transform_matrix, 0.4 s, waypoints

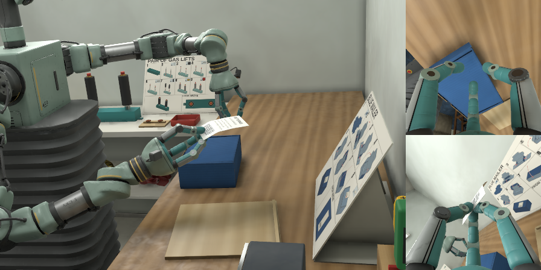R 598 -255 237, 87 33 37, 32 20 -93, 0, tips 0 -8 146, 6 3 146, -5 3 146. L 624 181 159, 15 0 -99, 99 0 15, 36, tips 0 26 147, 23 -13 146, -22 -13 147. Base. Camera 791 -1328 583, -17 94 -30, 99 14 -9
right matrix: 0.383 0.317 0.868 0.598 -0.921 0.198 0.335 -0.255 -0.066 -0.928 0.368 0.237; gripper: 0.000; thumb: 0.000 -0.008 0.146; index: 0.006 0.003 0.146; middle: -0.005 0.003 0.146
left matrix: -0.005 0.988 0.155 0.624 1.000 0.005 0.001 0.181 0.000 0.155 -0.988 0.159; gripper: 0.036; thumb: 0.000 0.026 0.147; index: 0.023 -0.013 0.146; middle: -0.022 -0.013 0.147
base: 0.000 0.000 0.000

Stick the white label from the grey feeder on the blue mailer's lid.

right matrix: 0.313 0.402 0.860 0.597 -0.945 0.221 0.241 -0.277 -0.093 -0.889 0.449 0.256; gripper: 0.009; thumb: 0.000 0.008 0.137; index: -0.012 -0.007 0.132; middle: 0.013 -0.008 0.132
left matrix: 0.002 0.988 0.156 0.624 1.000 -0.001 -0.003 0.182 -0.003 0.156 -0.988 0.159; thumb: 0.000 0.027 0.147; index: 0.023 -0.013 0.147; middle: -0.023 -0.013 0.147
